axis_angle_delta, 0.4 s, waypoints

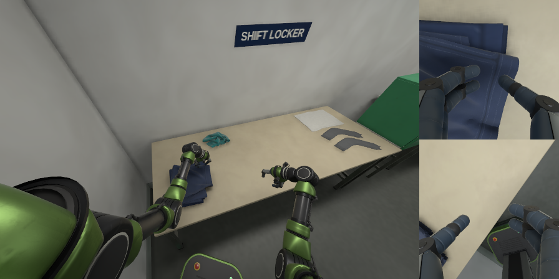R 598 -209 992, 22 14 -97, -36 -91 -21, 54, tips 0 -36 146, 12 35 147, -12 35 147. L 656 219 905, 13 8 -99, 48 -88 -1, 25, tips 0 21 144, 12 -21 145, -12 -20 146. Base. Head 15 45. Camera 113 21 1736, 68 18 -71, 26 -97 0

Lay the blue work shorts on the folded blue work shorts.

right position: 0.0 0.0 0.0; gripper: 5.4; thumb: 0.0 0.0 0.0; index: 0.0 0.0 0.0; middle: 0.0 0.0 0.0
left position: 0.4 -0.9 -3.7; rotation: -0.50 0.83 -0.23 8.5; gripper: 1.9; thumb: 0.0 -0.4 0.0; index: 0.0 0.4 0.0; middle: 0.0 0.4 0.0
head: -0.2 0.0
